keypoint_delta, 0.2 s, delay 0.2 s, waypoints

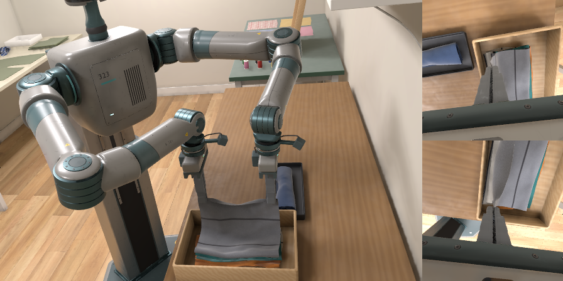R -124 743 948, 0 100 0, -17 0 -99, 2. L 80 744 913, 0 100 0, -17 0 -98, 3. Base. Camera 895, -7 50 86, 99 13 0

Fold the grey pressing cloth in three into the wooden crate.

R500505495499500496501500504 L500505491501500502499500494 B500500500
